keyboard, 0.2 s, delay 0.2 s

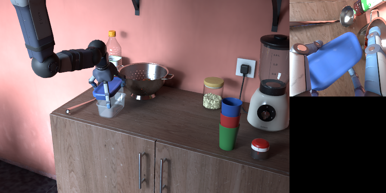R -148 664 1569, 12 83 54, 99 -13 -2, 100, tips 0 -61 147, 102 0 139, 0 55 147, -111 0 133. Base. Camera 790, 0 41 91, 100 -1 0

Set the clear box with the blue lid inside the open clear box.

> d3 f10 w1 k1 j3 x14
